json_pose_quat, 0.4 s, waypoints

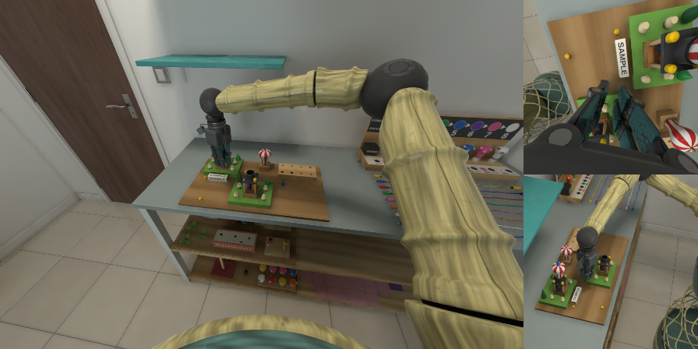R 736 168 147, -1 0 -100, 83 -56 -1, 19. Camera 136 1 555, 78 1 -62, 1 -100 0
{"arm": {"position": [0.736, 0.168, 0.147], "rotation": [0.003, -0.882, -0.471, 0.001], "gripper": 0.019}}

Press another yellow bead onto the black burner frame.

{"arm": {"position": [0.783, 0.289, 0.076], "rotation": [0.000, -0.759, -0.651, -0.001]}}
